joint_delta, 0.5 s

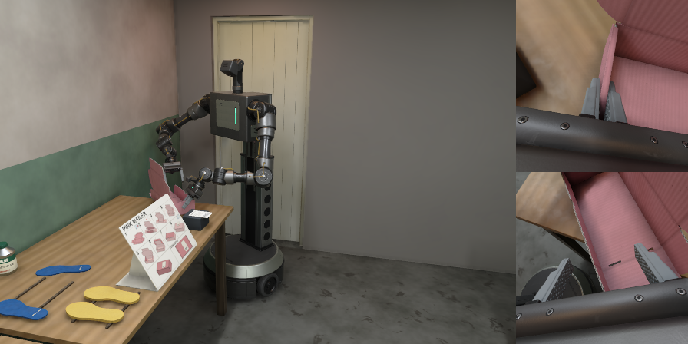R joints 41 49 -72 116 -35 -20 59, 443 -133 105, 29 65 -70, 91 -41 0, 89. L joints 18 22 -45 102 -8 -63 47, 551 130 49, 65 -15 -75, -22 -98 0, 8. Torso joints 744. Base. Camera 1607 1809 816, -66 -69 -28, -72 69 1

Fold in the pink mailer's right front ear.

R367529485475692489380500 L506500576469333574521492 T498 B500500500
